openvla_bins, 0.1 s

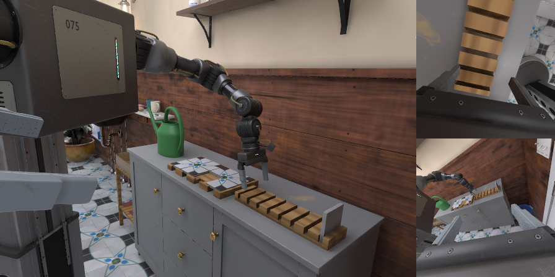R -140 12 231, 56 16 81, 70 42 -57, 110. L 182 165 1020, 14 99 9, -79 16 -59, 110. Base. Camera 505, 2 -97 -24

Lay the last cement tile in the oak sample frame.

128 128 128 128 128 128 255 142 131 113 118 130 120 255 128 128 128
